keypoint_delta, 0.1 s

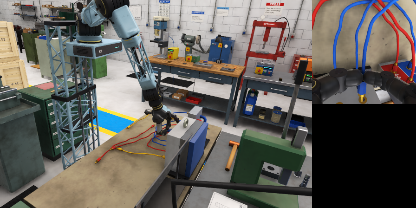R 96 630 1059, 35 92 18, 45 -33 83, 0, tips 0 -14 158, 30 102 174, 0 9 160, -30 94 176. Base. Camera 746, 2 40 92, 100 -5 0

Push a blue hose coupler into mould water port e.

R505512497t500508495i500506496m500486492r500501500 B500500500
